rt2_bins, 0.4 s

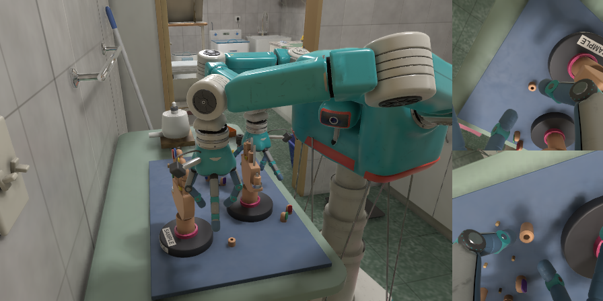R 339 -51 74, 0 -1 -100, 96 28 -1, 35, tips 0 -24 123, 96 0 108, 0 24 123, -96 0 108. L 569 191 169, 0 0 -100, 93 -36 0, 35, tips 0 24 123, 96 0 108, 0 -24 123, -96 0 108. Base. Camera 767 699 526, -37 -83 -41, -91 41 -1

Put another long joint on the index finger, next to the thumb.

0 128 127 122 128 128 128 192 128 130 127 128 128 128 128 125 127 128 128 128 128 128 128 128 128 128 185 128 128 128 128 128 128 128 128 128 128 128 128 128 128 128
